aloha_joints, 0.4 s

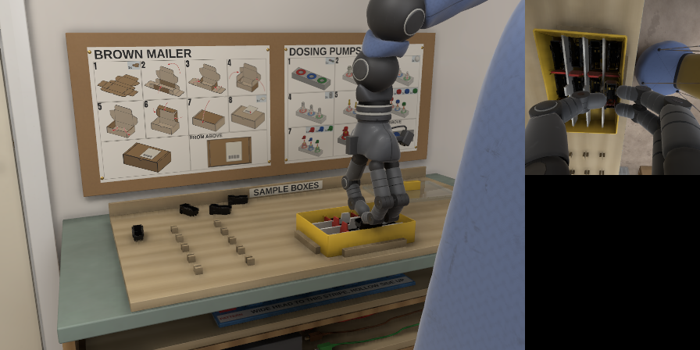R joints 132 30 -118 133 -62 23 13, 542 -94 70, -1 1 -100, -100 7 1, 14, tips 0 -21 159, 15 15 160, -15 15 161. Torso joints 482. Base. Camera -125 426 364, 88 -41 -25, -42 -91 -1
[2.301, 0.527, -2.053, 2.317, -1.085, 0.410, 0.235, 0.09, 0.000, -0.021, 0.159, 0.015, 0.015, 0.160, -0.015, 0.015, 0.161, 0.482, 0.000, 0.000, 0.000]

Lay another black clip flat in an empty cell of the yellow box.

[2.290, 0.524, -2.054, 2.320, -1.082, 0.394, 0.239, 0.00, 0.000, -0.015, 0.155, 0.015, 0.010, 0.158, -0.015, 0.010, 0.158, 0.482, 0.000, 0.000, 0.000]
